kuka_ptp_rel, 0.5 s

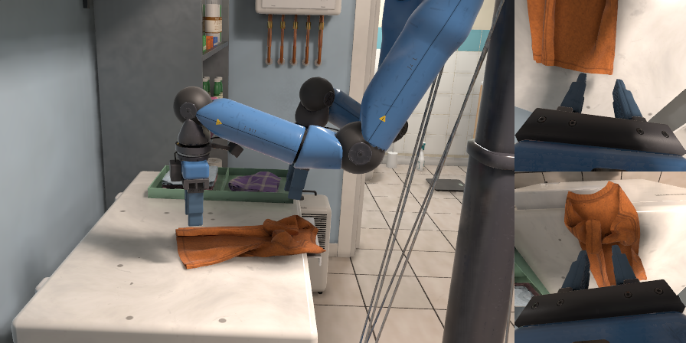R joints -47 -2 118 -8 -108 35, 344 21 122, 19 0 -98, -15 99 -3, 38. L joints -5 19 89 3 -107 21, 550 162 111, 2 -6 -100, -27 96 -6, 45. Torso joints 787. Base. Camera 394 1151 502, 3 -96 -29, -100 -4 2

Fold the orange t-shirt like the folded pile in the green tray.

R: PTP_REL {A1 -0.05, A2 -0.09, A3 0.62, A4 -0.28, A5 -0.17, A6 -0.92}
L: PTP_REL {A1 -0.53, A2 0.23, A3 -0.05, A4 -2.54, A5 -1.12, A6 0.17}
